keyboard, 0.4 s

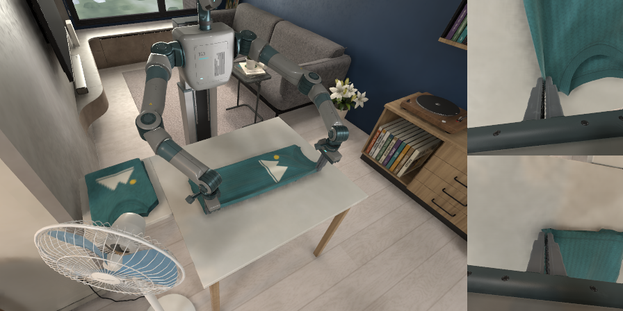R -84 937 609, -8 98 17, -43 -18 89, 4. L 483 933 879, -5 99 10, -43 -11 90, 4. Base. Camera 968, 2 70 72, 100 -3 0

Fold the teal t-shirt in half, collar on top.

R> d1 f1 s1 x4 L> d1 f2 s1 x2
